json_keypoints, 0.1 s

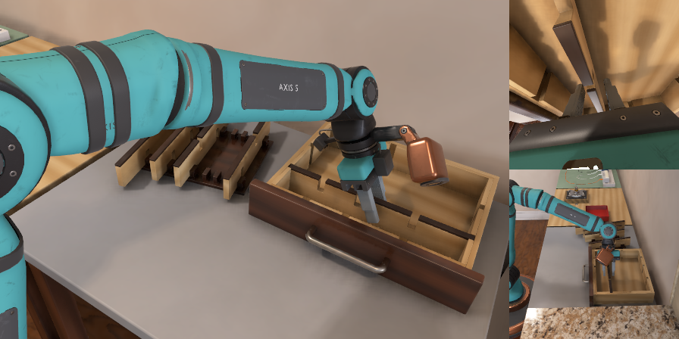R 654 -354 45, -6 -42 -90, 99 -15 0, 36. Camera 18 -369 588, 73 29 -62, 40 -92 4
{"arm": {"points": [661.8, -303.8, 153.9, 626.4, -350.2, 45.4, 681.6, -358.4, 45.3]}}

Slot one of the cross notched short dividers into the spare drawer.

{"arm": {"points": [661.5, -303.7, 176.4, 626.1, -350.1, 67.8, 681.3, -358.3, 67.7]}}
